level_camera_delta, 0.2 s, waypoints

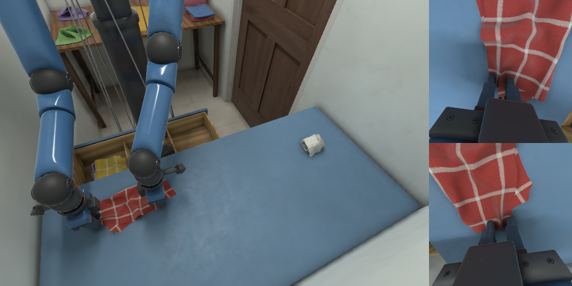R -358 680 207, 0 100 -1, 38 -1 -93, 23. L -166 680 279, 1 100 -1, -30 1 95, 22. Base. Camera 1444, 2 79 61, 100 -2 0

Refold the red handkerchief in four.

R499504501500500500501 L500505503500500500501
